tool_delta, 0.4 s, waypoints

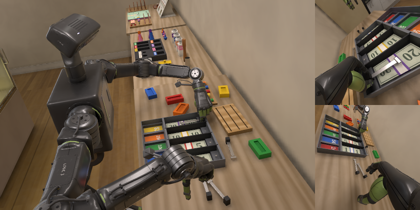R 33 663 576, 1 100 0, 53 0 85, 77, tips 15 1 124, 24 92 126, 6 93 125, -10 41 66, -22 39 59. L 119 811 1119, 1 100 -3, -13 3 99, 4, tips 16 -32 124, 16 -58 125, 7 -45 62, -10 -43 56, -22 -42 51. Base. Camera 847, -7 53 84, 99 12 0

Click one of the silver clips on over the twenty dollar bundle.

R497503501500500500501t500500500i500500500m500500500r500500500l500500499 L501502501498501500496t504465484i507532483m500501501r500500500l500500500 B500500500
